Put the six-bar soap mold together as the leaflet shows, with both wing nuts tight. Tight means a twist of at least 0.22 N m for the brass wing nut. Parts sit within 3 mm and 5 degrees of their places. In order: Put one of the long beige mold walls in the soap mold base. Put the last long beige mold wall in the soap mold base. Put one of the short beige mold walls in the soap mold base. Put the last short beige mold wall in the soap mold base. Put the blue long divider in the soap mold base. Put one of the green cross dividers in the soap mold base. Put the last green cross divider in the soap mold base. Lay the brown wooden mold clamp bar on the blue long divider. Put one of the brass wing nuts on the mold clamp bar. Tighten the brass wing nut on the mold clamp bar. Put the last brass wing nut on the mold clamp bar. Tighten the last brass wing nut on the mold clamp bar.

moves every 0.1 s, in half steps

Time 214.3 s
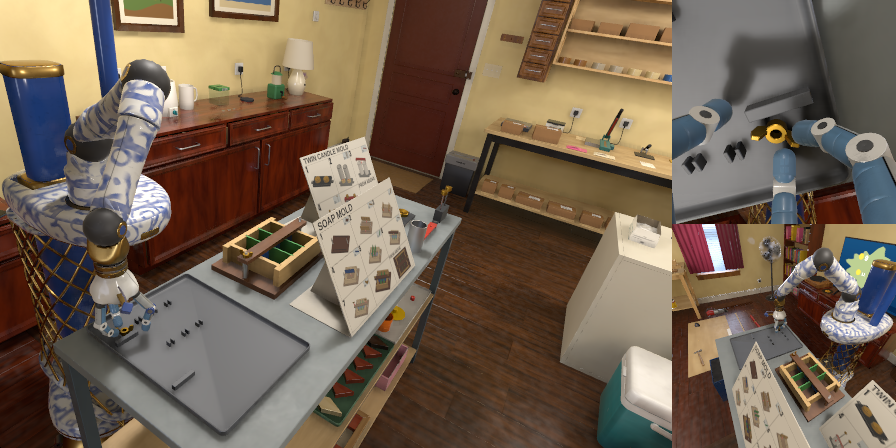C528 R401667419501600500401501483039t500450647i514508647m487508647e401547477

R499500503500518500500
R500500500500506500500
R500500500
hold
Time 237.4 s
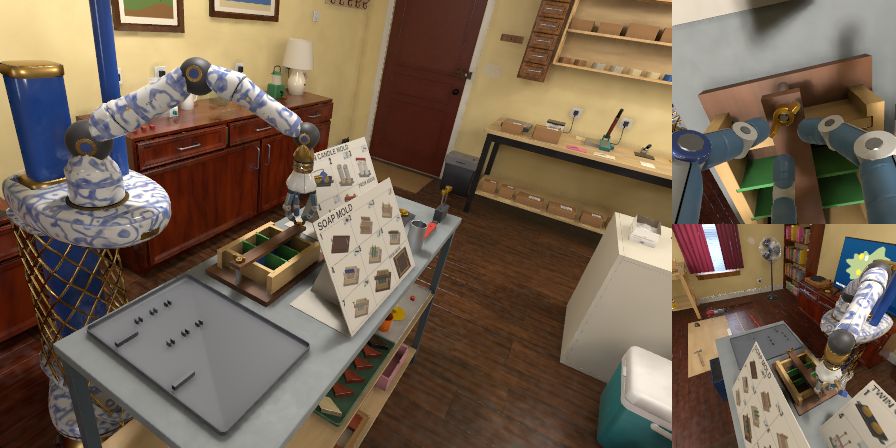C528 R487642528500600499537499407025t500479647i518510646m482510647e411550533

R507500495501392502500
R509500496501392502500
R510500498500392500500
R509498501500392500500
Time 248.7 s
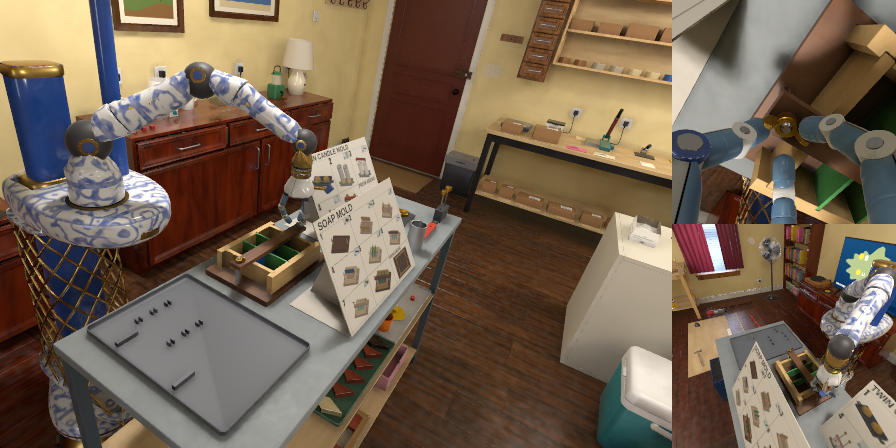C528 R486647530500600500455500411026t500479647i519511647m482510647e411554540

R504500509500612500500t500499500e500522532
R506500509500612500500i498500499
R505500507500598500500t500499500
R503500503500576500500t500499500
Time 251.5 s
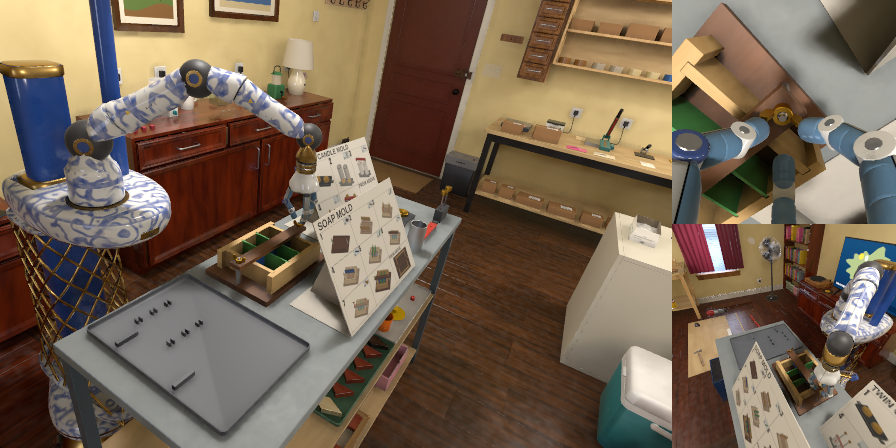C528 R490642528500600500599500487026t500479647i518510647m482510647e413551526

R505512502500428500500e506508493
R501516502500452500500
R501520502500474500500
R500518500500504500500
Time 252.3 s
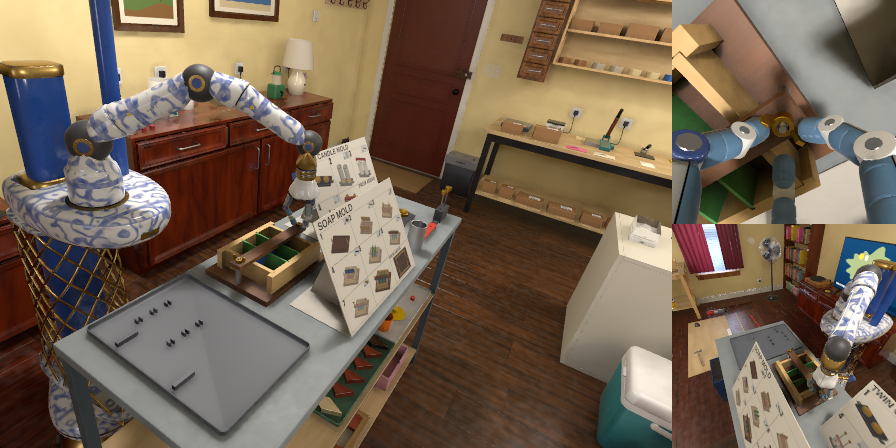C528 R489647528500600499598500479026t500479647i518510647m482510647e414553528

R489500500501612497500
R490500502499612498500
R491500506500612500500
R492500507500612500500
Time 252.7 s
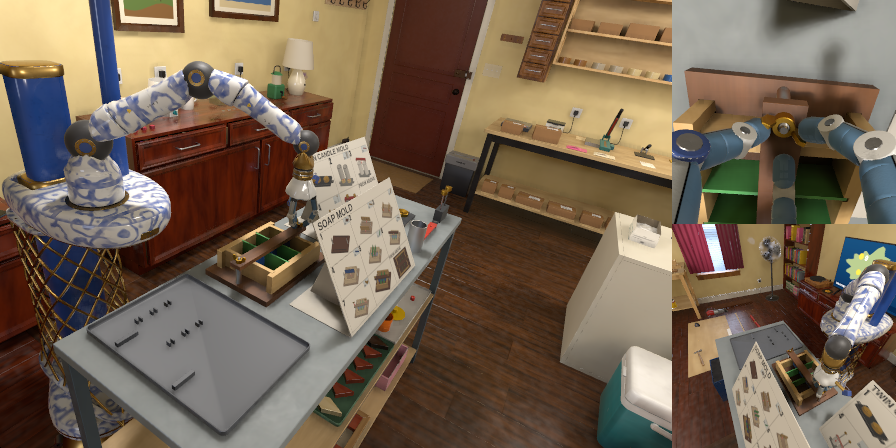C528 R487647528500600500548500412026t500480646i518510647m482510647e413553533

R494500507500612500500
R495500509500612500500
R497500510499612498500e494510535
R499500509499612498500e495514536
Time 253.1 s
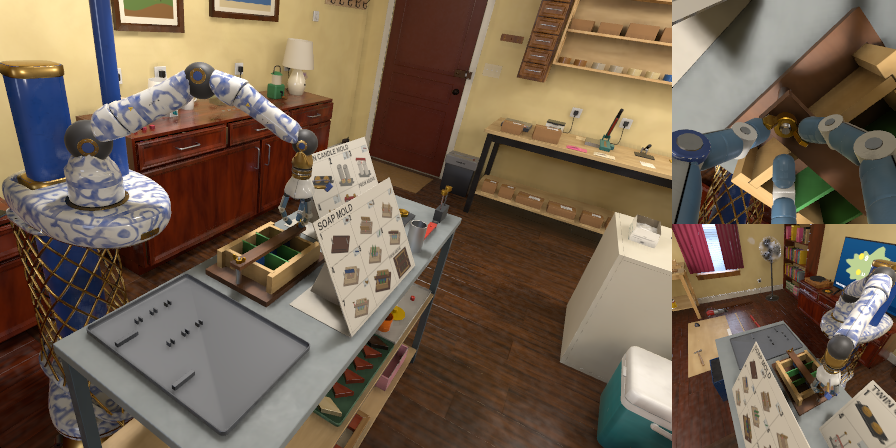C528 R486647530499600500465500406026t500480646i518511647m482510647e412554540

R502500510500612500500t500499501
R504500509500612500500
R503500507500612500500t500498501i499500499
R505500507499600498500
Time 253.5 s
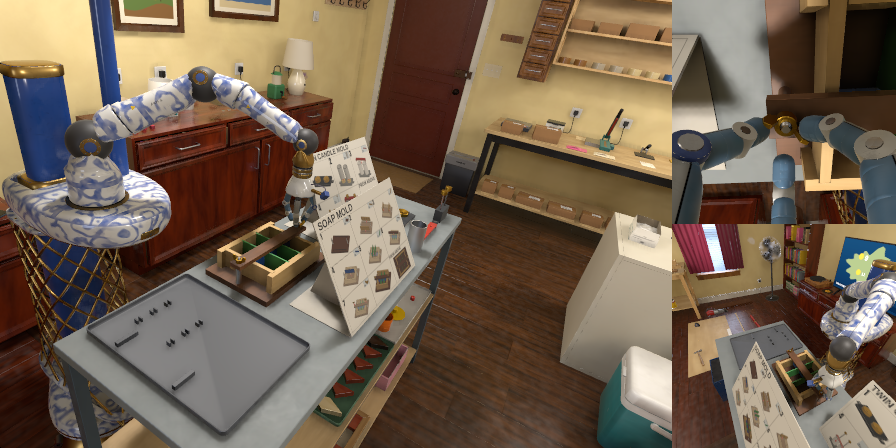C528 R487647532499600501406500466027t500479647i519510647m482510647e411558545

R506500504499576498500t500499500
R503490501500540500500i498500499
R500472500500498500500i497500499
R497468499500480500500
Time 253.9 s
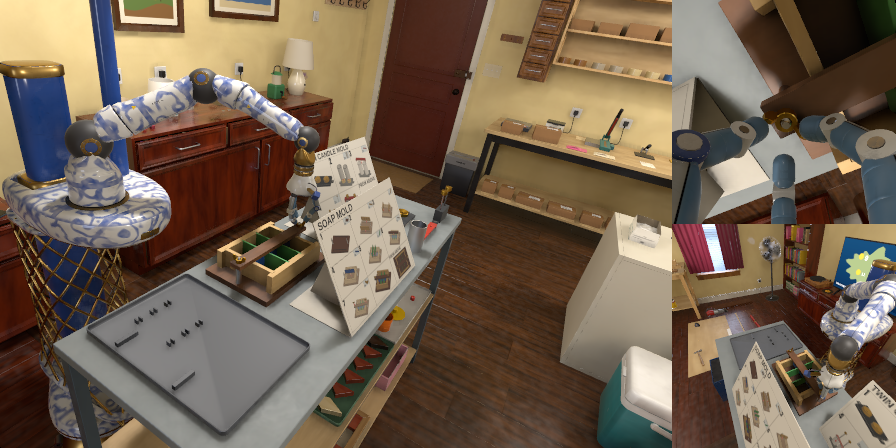C528 R488645532500600500400500497027t500478647i519511646m482510647e411558547

hold
R499498498500496500500t500501500i500500501
R500500500
hold
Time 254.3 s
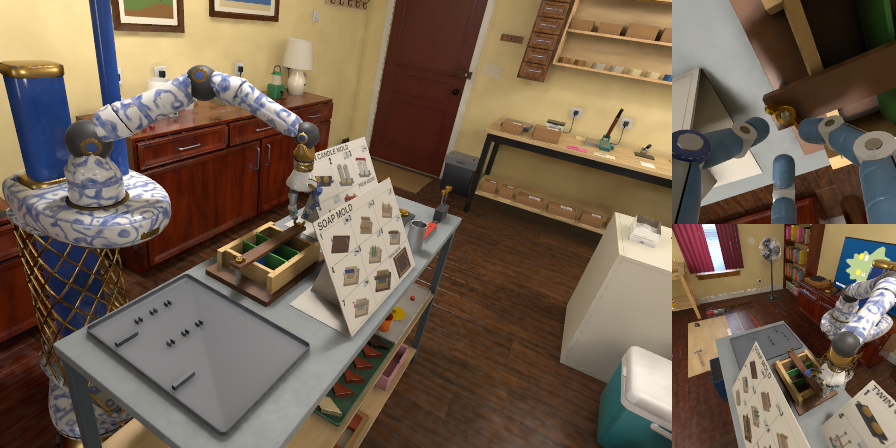C528 R487643532500600501400500491026t500479647i518511647m482510647e410557546

hold
R499500498500476500500
R497500497501450502500
R495498493501424502500
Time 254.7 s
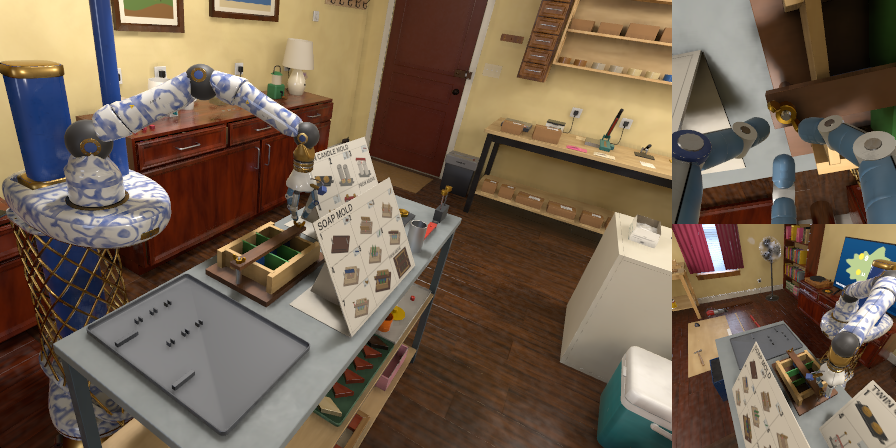C528 R487643532499600501406499465026t500479647i518511647m482510647e410556545

R494498491500404500500e499486486
R496498491500396500500
R499498492500394500500
R501498491500392500500
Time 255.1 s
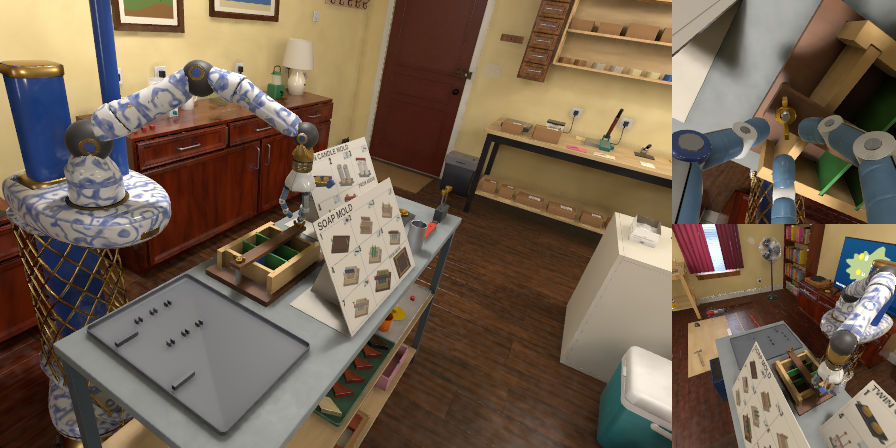C528 R486642530499600500459500409026t500479647i518511647m482510647e410553541

R503500490498392501500
R503498492498394501500
R505498491501394502500
R508500493501392502500
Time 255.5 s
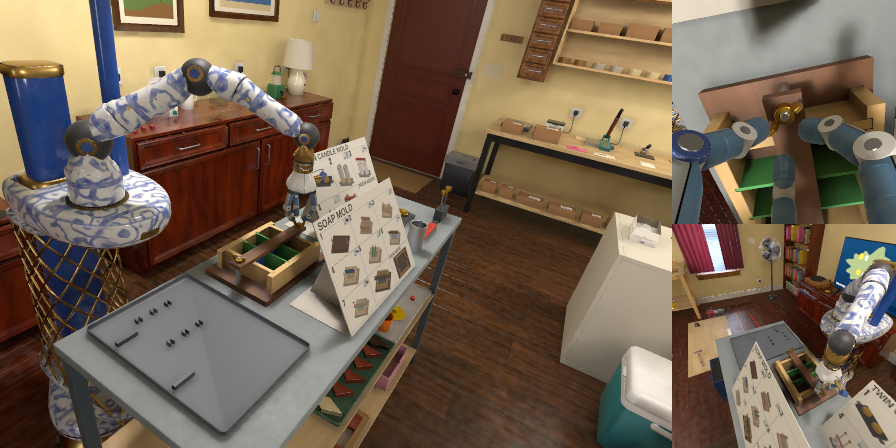C528 R487642528499600499529500404026t500479647i518511647m482510647e411551535

R509500494500392500500
R508498499500394500500
R508498499500394500500e507502480
R509500501501392502500e508506482
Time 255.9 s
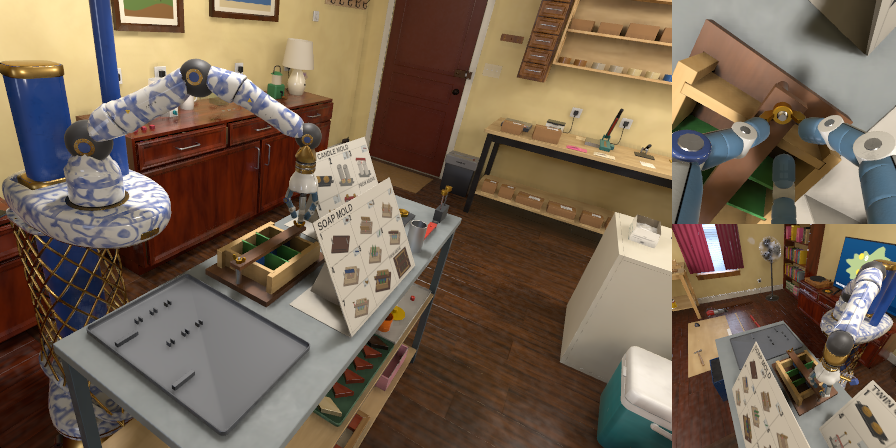C528 R489642528500600499594499466026t500479647i518511647m482510647e413551529

R508502503501396502500
R507506501500416500500
R505514502500440500500
R501520504500464500500
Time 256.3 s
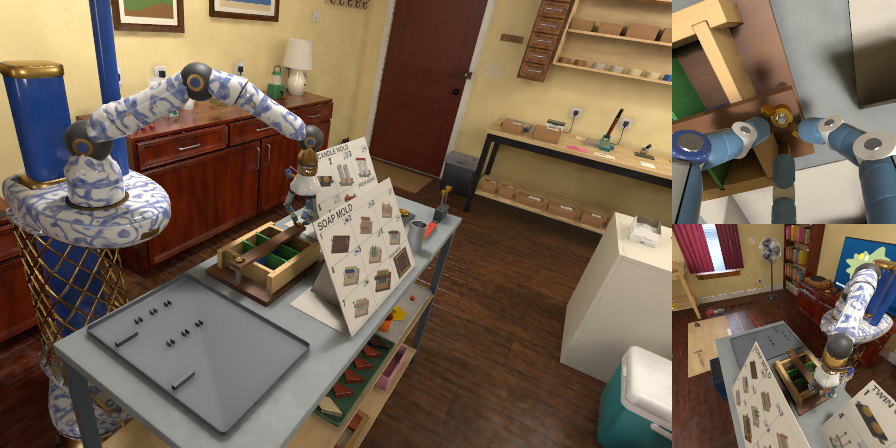C528 R491644528500600499597500523026t500479647i518511647m482510647e414552525

R500522500500488500500
R497514497500522500500
R495506498500554500500
R492500497500584500500
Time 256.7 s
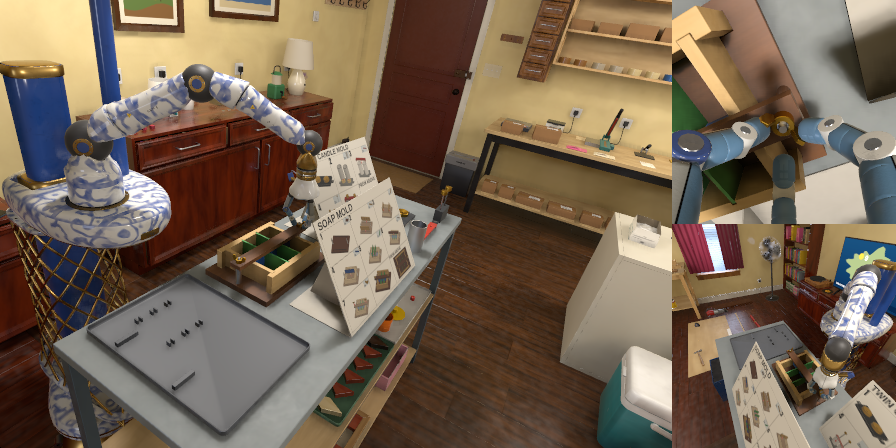C528 R490647528500600499600500498026t500479647i518511647m482510647e415553526

R491500499502604499500
R491500499499610498500
R490500502499612498500
R491500504500612500500t500499499
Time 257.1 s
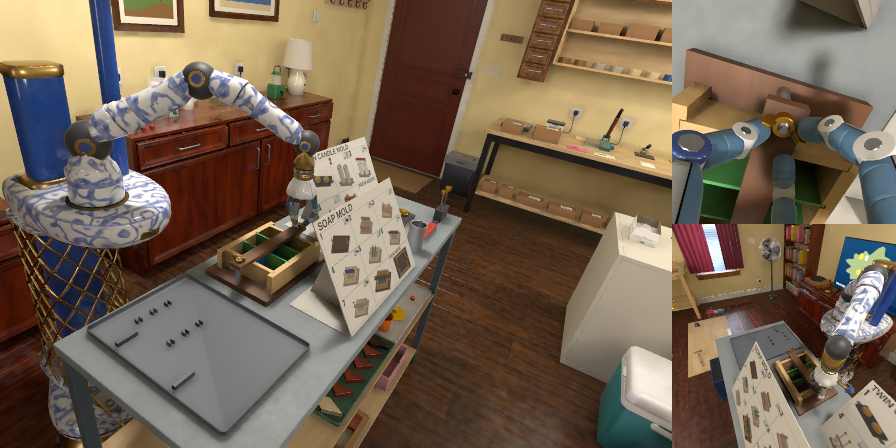C528 R488647528500600499573500431025t500480647i518511647m482510647e413553531

R491500506500612500500
R494500507499612498500e493506535
R495498509499612498500e493508535
R496498510500612500500e495510530
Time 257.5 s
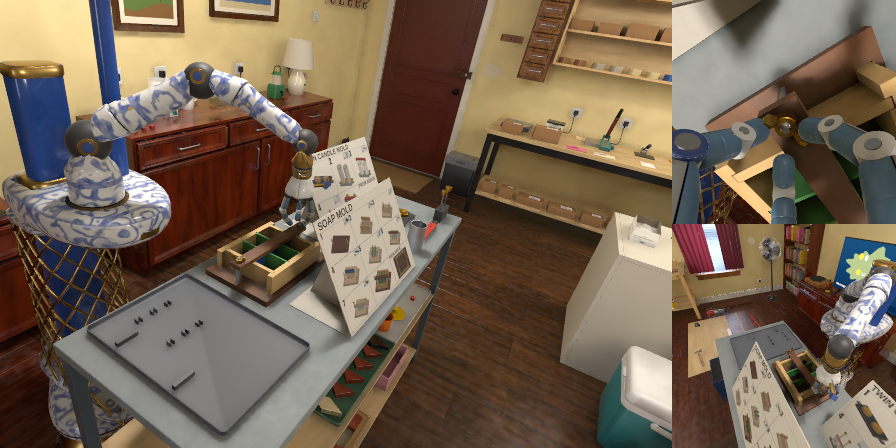C528 R486647529499600500485500401026t500479646i518511647m482510647e412554538

R497500510502612499500t500499501e497512529
R499500509499612498500i500500499
R501500508499612498500t500499501
R504502509500612500500
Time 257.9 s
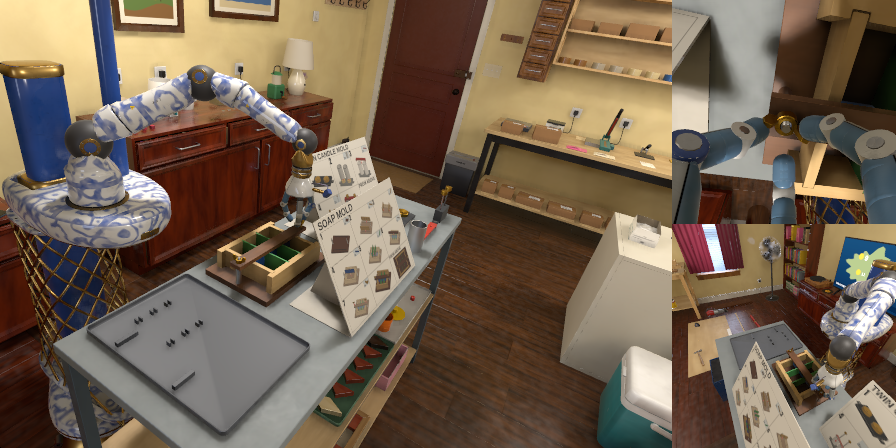C528 R486647532500600500415500447027t500479647i520511647m482510647e411557544

R505500507500608500500
R506500504500588500500i498500499
R503496503500560500500
R501482502500518500500i497500499
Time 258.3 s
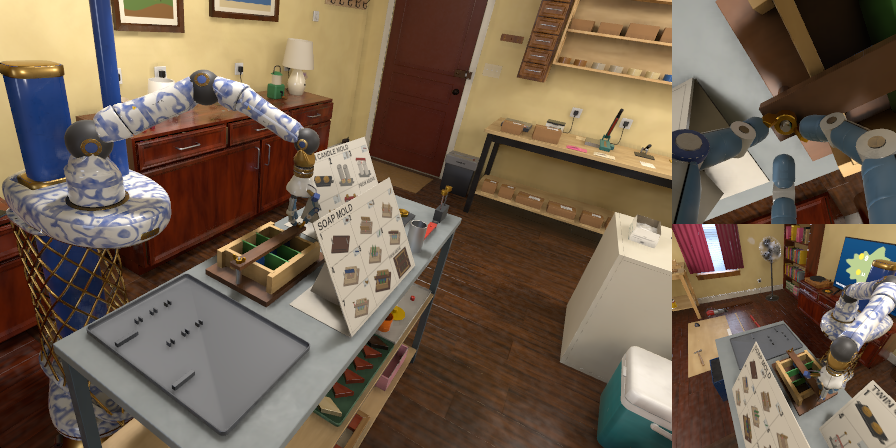C528 R487647533499600501400499501028t500478647i520510647m482510647e411560548

R497468499500484500500
R497476499500480500500i496500499
Rt500501500i499500500
R502498499i501500501
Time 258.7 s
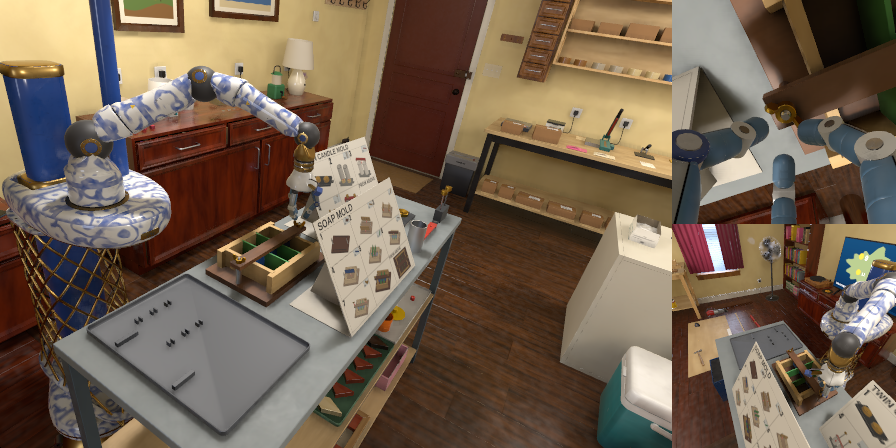C528 R487643533499600501400500491026t500479647i517511646m482510647e410558547

hold
R497500499500496500500
R497500499500478500500
R497500497500454500500
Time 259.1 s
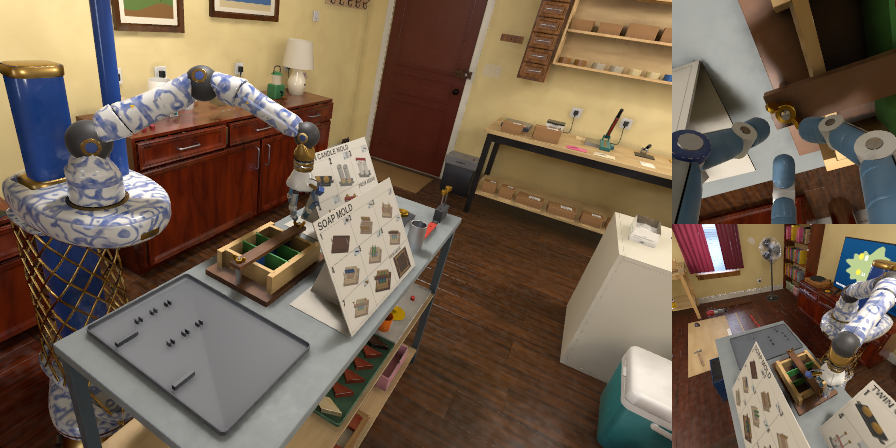C528 R487643532500600501402500479026t500479647i518511647m482510647e410557546

R495500493500424500500
R494498491500402500500
R497498493500394500500e503488481
R499498492500392500500
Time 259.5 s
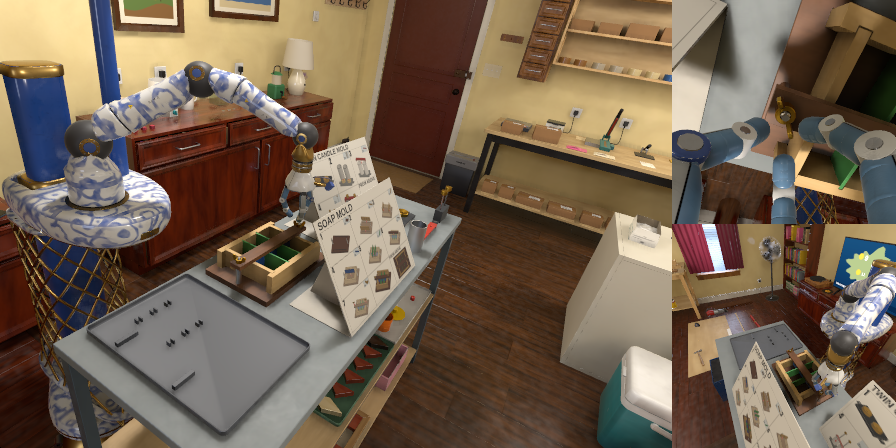C528 R486643531499600500442500419026t500479647i518511647m482510647e410554543

R501498491500392500500
R502500488498392501500
R505500491499392503500
R506498493501392502500
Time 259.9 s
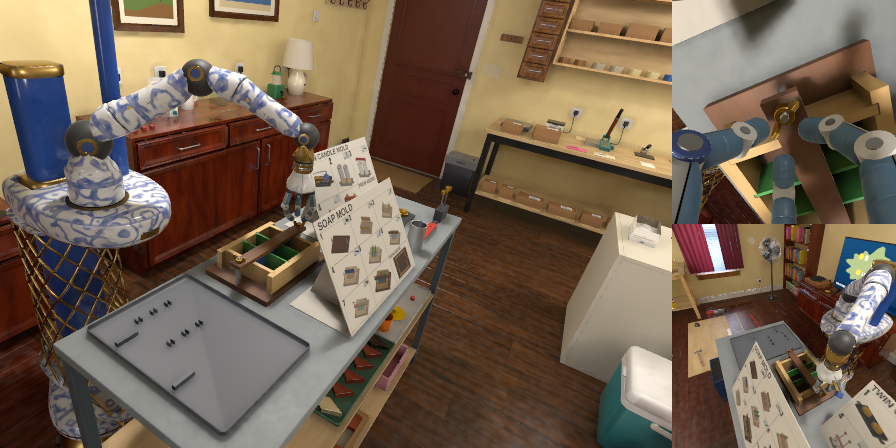C528 R487642529499600499521500402026t500479647i518511647m482510647e411552537

R506498493500392500500
R507500495500392500500
R509500496500392500500
R510500498501394502500e507504480
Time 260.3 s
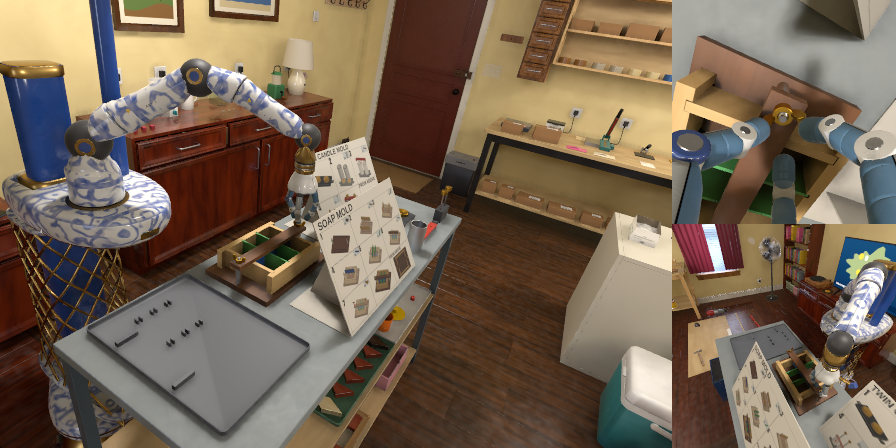C528 R489642528500600499586499449026t500479647i518511647m482510647e412551530

R509498501501394502500
R508500503500396500500
R507506501500414500500
R503514503500438500500
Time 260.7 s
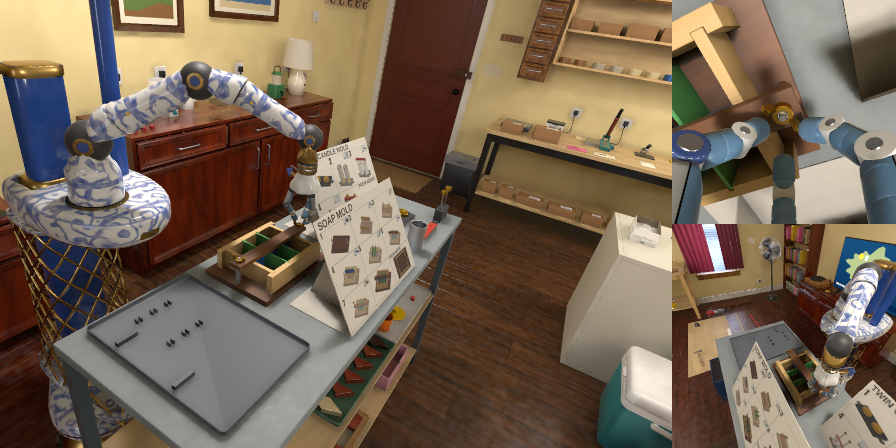C528 R490643528500600499599500512026t500479647i518511647m482510647e414552526

R501520504500464500500
R501522502
R499514498500518500500
R497506497500548500500
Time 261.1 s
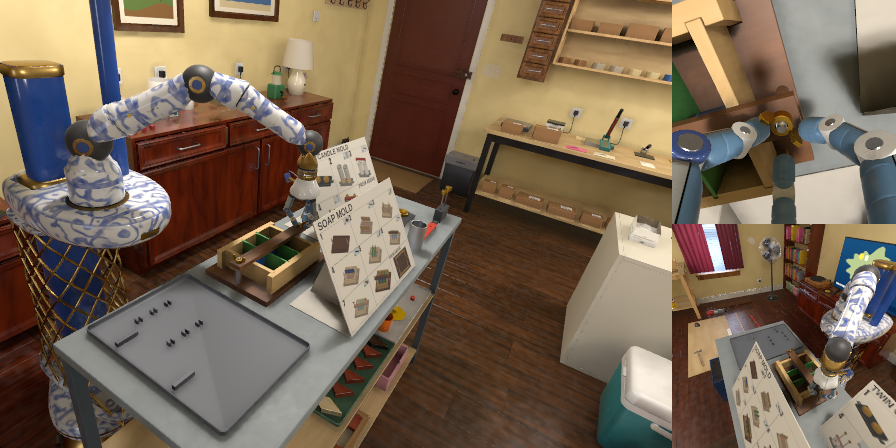C528 R491647528500600499599500517026t500479647i518511647m482510647e415554526

R494500496500572500500
R493500499500588500500
R491500499499594498500
R492500501499594498500t500499500
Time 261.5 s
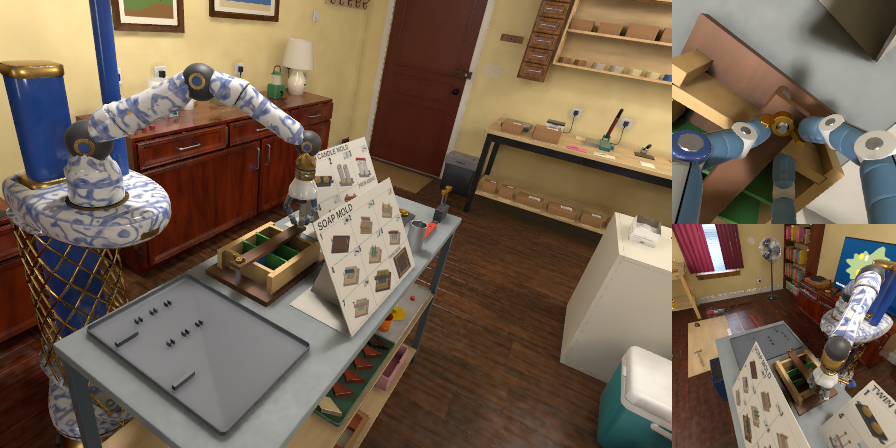C528 R489647527500600499588499452026t500480647i519511647m482510647e414553529

R492500501502594499500
R493500503502592499500
R493498505500576500500e493502526
R495498504500554500500
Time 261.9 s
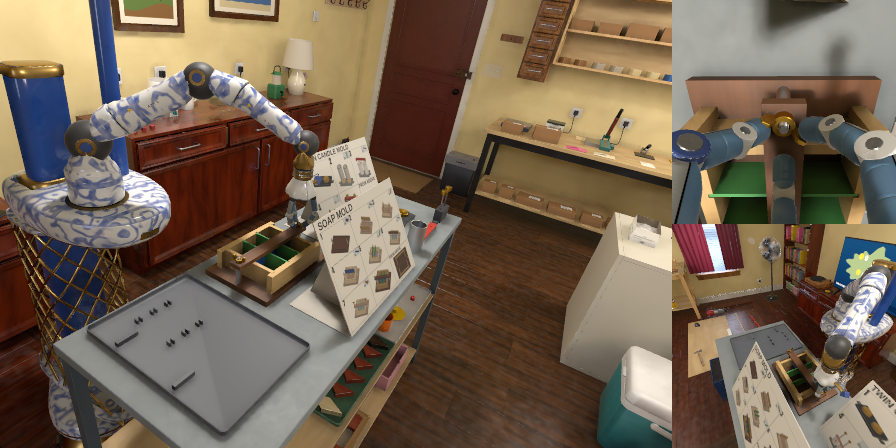C528 R487647528499600500544500410026t500480646i519511647m482510647e413553534

R499500503500528500500
Rt500498500
hold
hold
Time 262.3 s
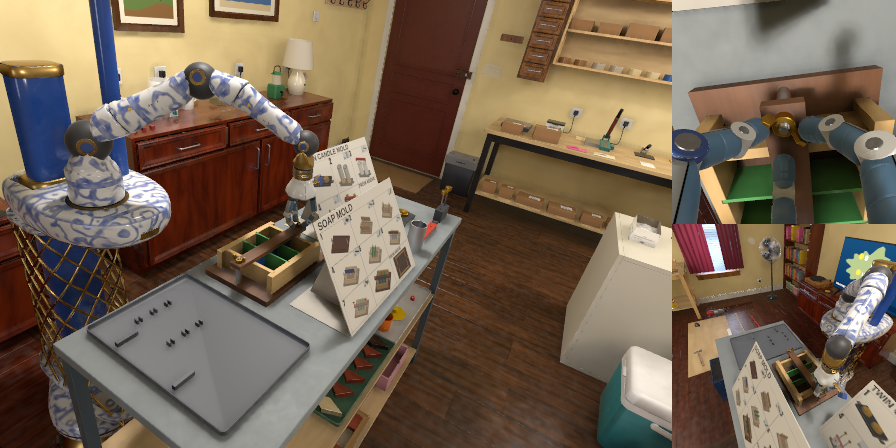C528 R487647528499600500537500407026t500479646i519511647m482510647e413554535

R499500503500514500500
R499500503502530499500
R499500503502536499500
R499498503501536497500t500499501
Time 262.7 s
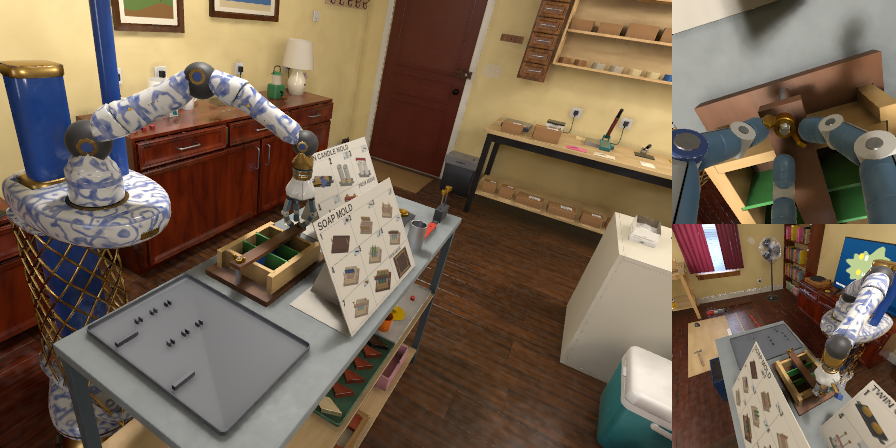C528 R487647529500600501516501401027t500479646i519511647m482510647e412554536

R497500503499536498500
R497500503500536500500
R500500504500536500500
R501500502500536500500t500499501
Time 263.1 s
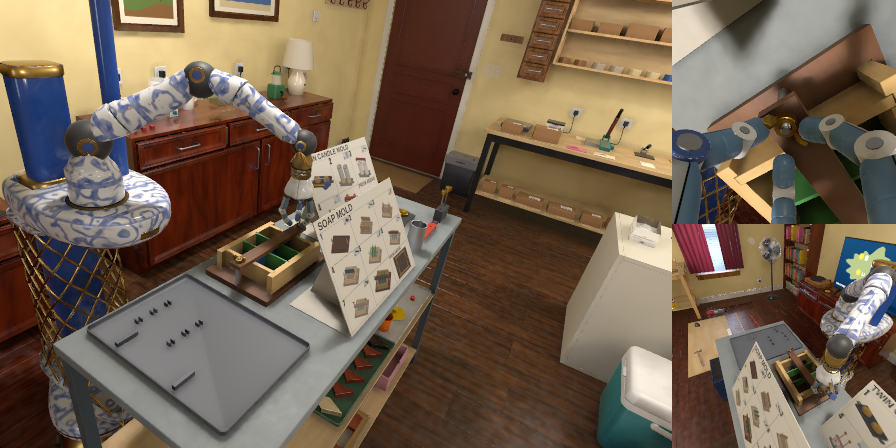C528 R486647529500600501489501401026t500479647i519511647m482510647e412553538

R499500503500536500500
R501500502500536500500
R501500502500536500500t500499500
R501500504500536500500i498500499
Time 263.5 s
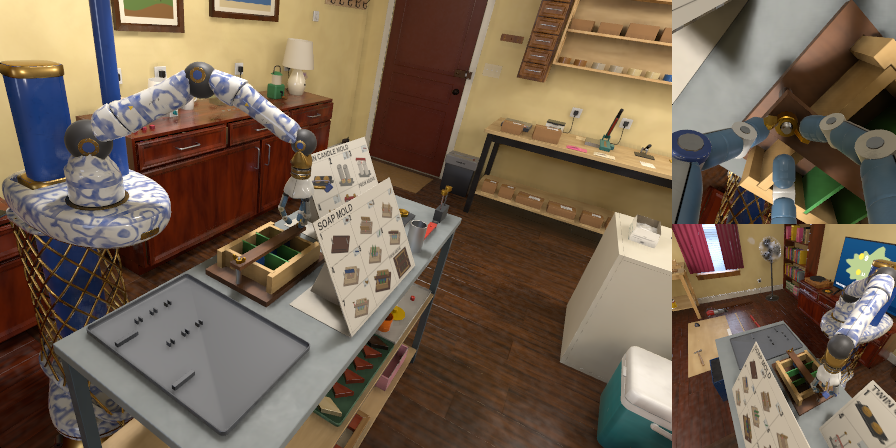C528 R486647530500600501462501407027t500479647i520511647m482510647e411554540

R501500502500536500500
R501500502500536500500
R501502502500536500500i496499498
R503502501500536500500i495499498
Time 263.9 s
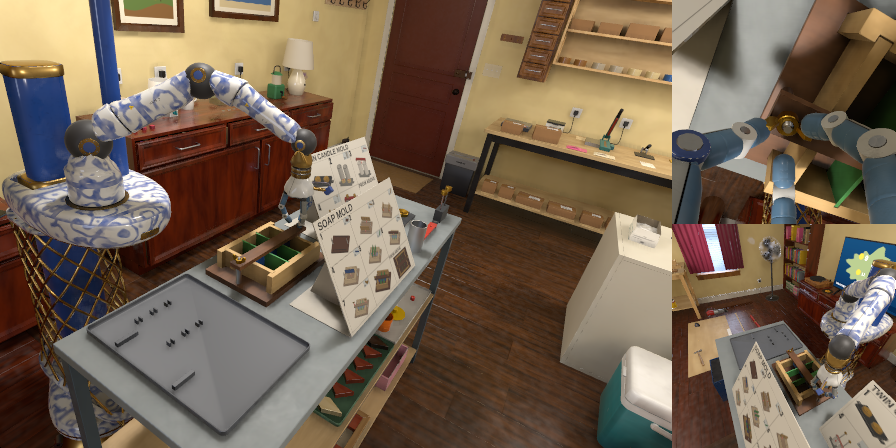C528 R486647531500600501439501421028t500479646i523510647m482510647e411555542

R503500501500538500500i494499498
R502500499500536500500i492500498
R502500499499526498500i491500498
R500500500500500500500t500498500i489500497
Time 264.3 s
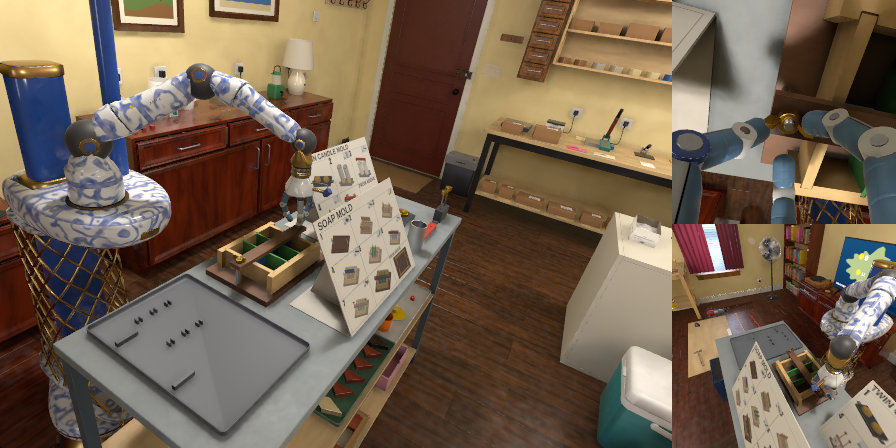C528 R486647532501600501424501434029t500479647i524510648m482510647e411556544

Ri488500497
Ri487500496
Ri487500497
Rt500499501i486500496
Ri485500496
R499500498500506500500i485500495
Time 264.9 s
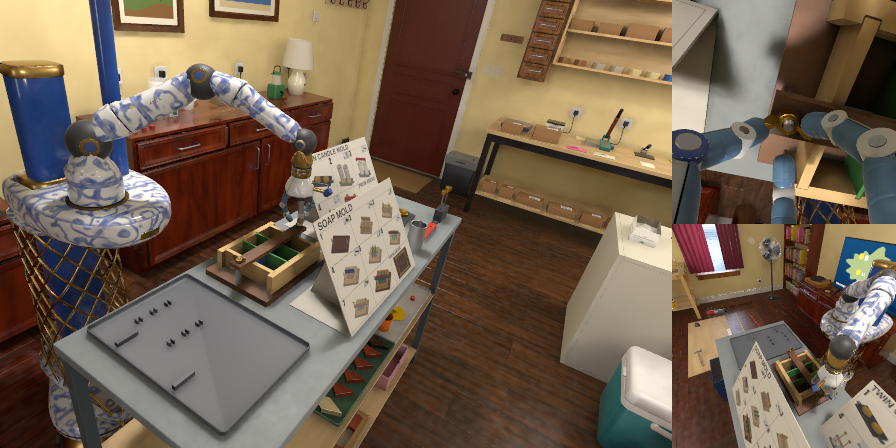C528 R486647531500600501427501432029t500479646i522510648m482510647e411556543

R499504496500514500500i484500495
R499504496501520502500
R499502498499522503500i483500495
R499502498498522501500i482501494
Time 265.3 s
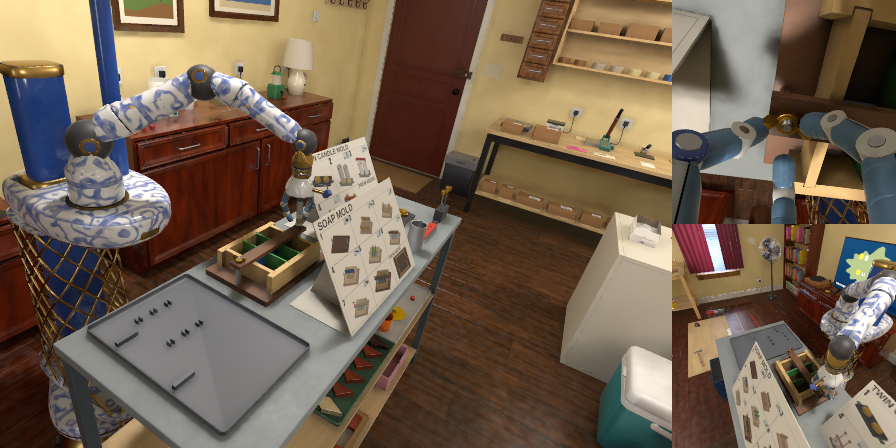C528 R486647532500600501420500440028t500479647i522510647m482510647e411556544

R499504498500522500500
R499504498500518500500i481501494
R499500498500496500500
Ri480501493
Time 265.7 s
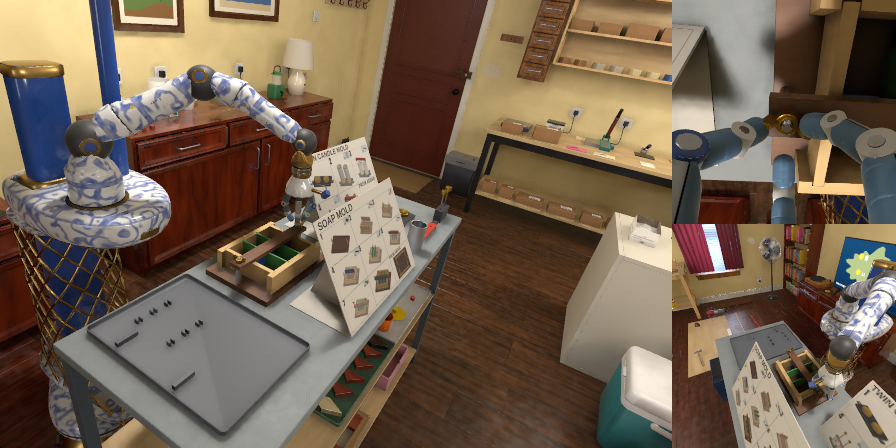C528 R487647532501600501416501445028t500478647i521510647m482510647e411556544

hold
R498500501i481501493
hold
R498500501500496500500t500497500i485503494m497502500
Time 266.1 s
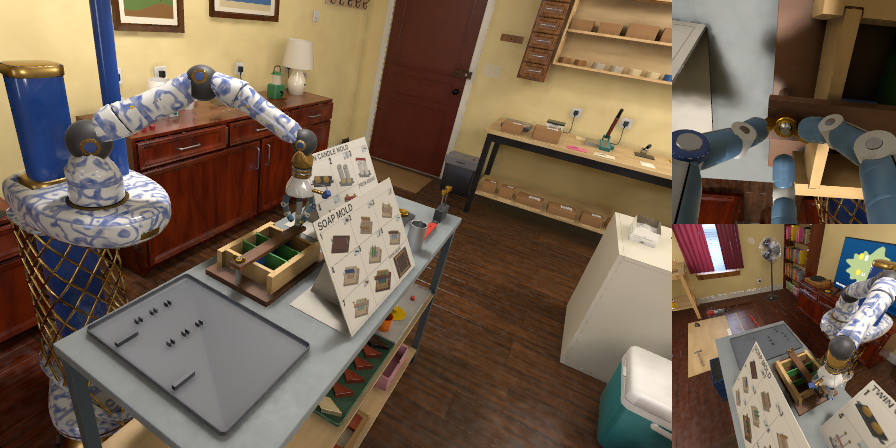C528 R487648531500600501417501444026t500479647i518510647m482510647e411556544

R497500497499472503500t500491500i490505495m494504500
R494502496499452503500t500490500i491505495
R494500496501448502500t500491500i494506496
R495498498500456500500i497505497m498501500
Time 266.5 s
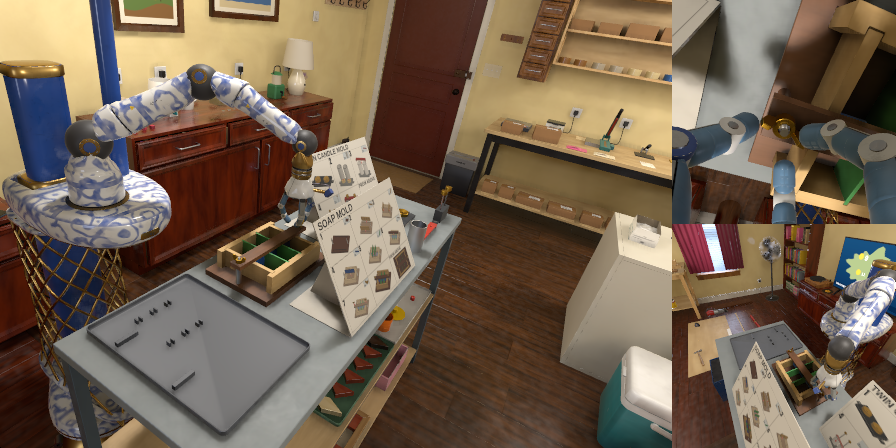C528 R486648530499600501437500422036t500470647i514514644m477514647e411555542

R497498499500474500500t500501500i498505498
R499498498498488501500t500503500i500504500
R500498500i503502501
R500498500500500500500t500502500i509497504
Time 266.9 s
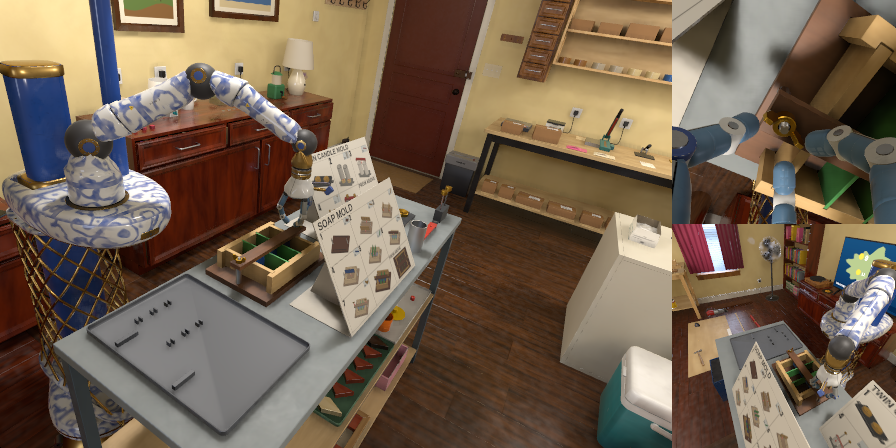C528 R486648530499600500448500415038t500471646i514519643m476514647e411555541

Ri509496504
Ri508495503
R500496500
R498478501
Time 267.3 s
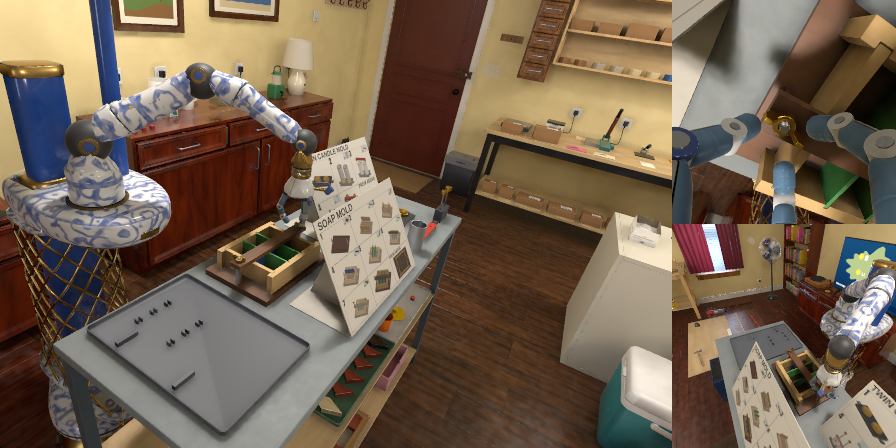C528 R486647530499600500448500415040t500472646i523514647m476514647e411555541

R498466501
R500476500
hold
hold
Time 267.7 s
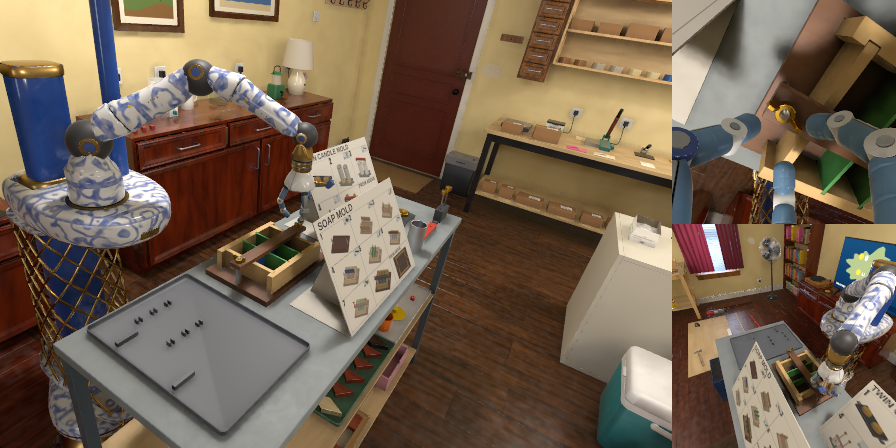C528 R486643530499600500448500415040t500472646i524514647m476514647e410553541

hold
R499480498t500497500i503502500m497501500
R497456499501500497500t500495500i505503500m496502500
R484428498503500486500m496502500
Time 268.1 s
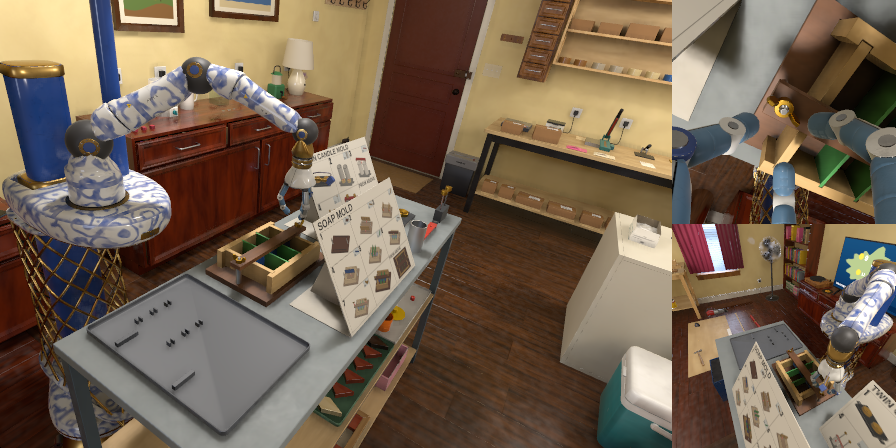C528 R486640530500600500448500415042t500471646i525514647m475515647e409550540

R469408497503500475500
R454396497503500460500
R445398492506500450500
R441402491505500448500
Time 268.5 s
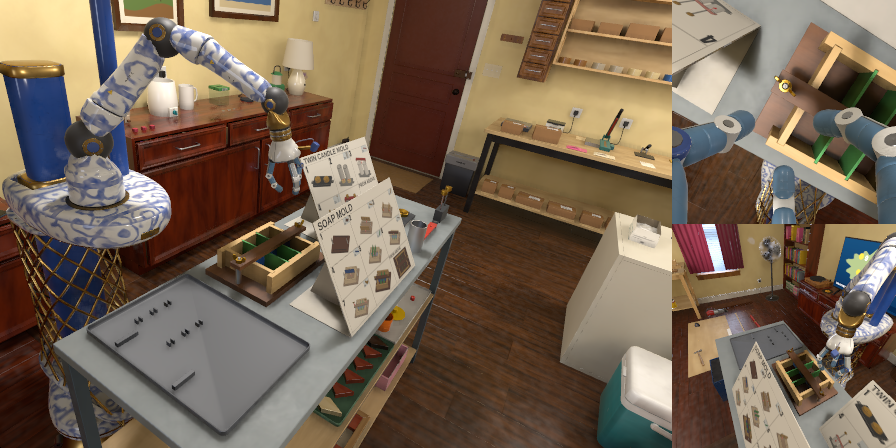C528 R478616529529596504451519415050t500467646i529517647m472516647e384527537

R445410492505500453500
R457432496505500464500
R473456496503500475500
R488480498
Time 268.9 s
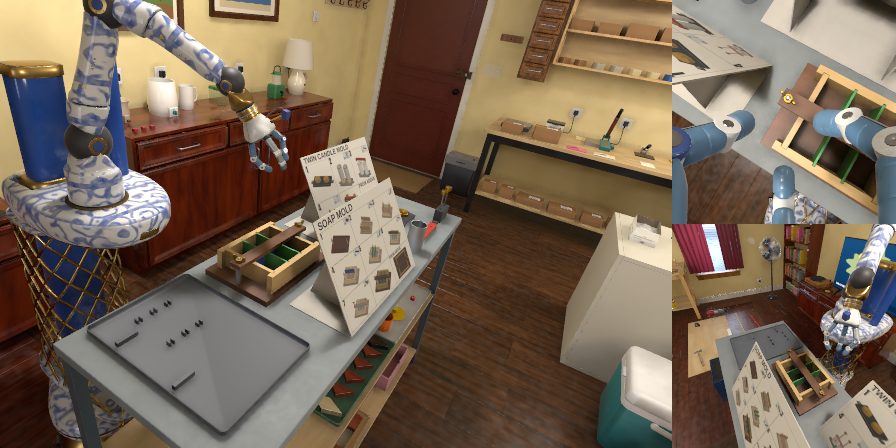C528 R469601528556583507459535416050t500467646i529517647m471516647e360515522

R498494501499500498500
hold
hold
hold
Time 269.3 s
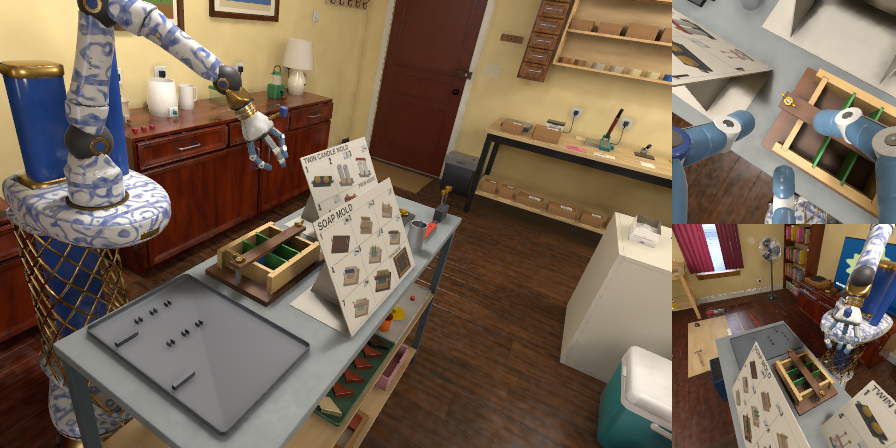C528 R468600528557582507459535416050t500467646i529517647m471516647e359515521

hold
hold
hold
hold
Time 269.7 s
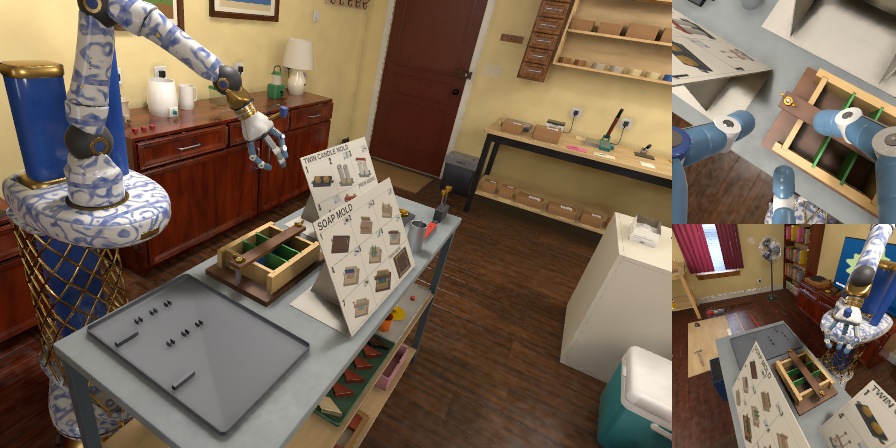C528 R468600528557582507459535416050t500467646i529517647m471516647e359515521

hold
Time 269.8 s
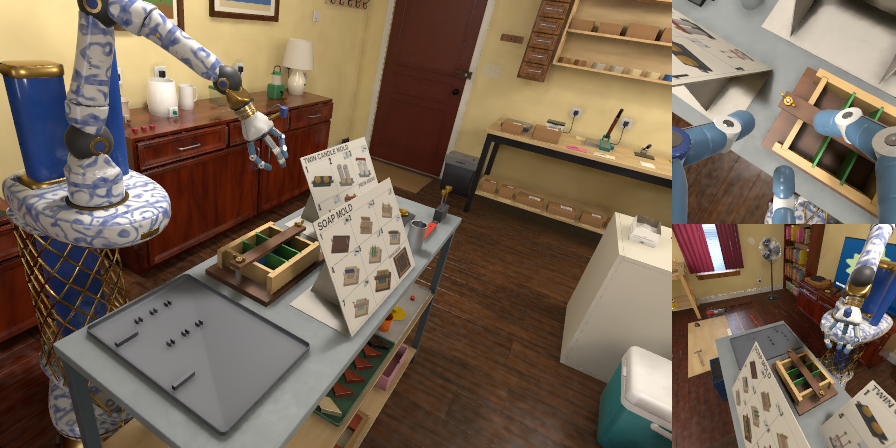C528 R468600528557582507459535416050t500467646i529517647m471516647e359515521

hold
hold
hold
hold
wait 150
done
